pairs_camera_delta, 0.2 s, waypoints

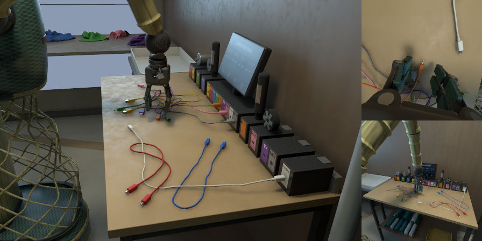R -83 -55 1183, -2 90 43, -99 -7 8, 56. Base. Camera 523, 2 -90 -43

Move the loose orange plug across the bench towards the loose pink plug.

position x=-2 y=+10 z=-4 rotation rx=+0.0 ry=+0.5 rz=+0.2 grip=-34 | base forward=+0 left=+0 turn_left=+0.0
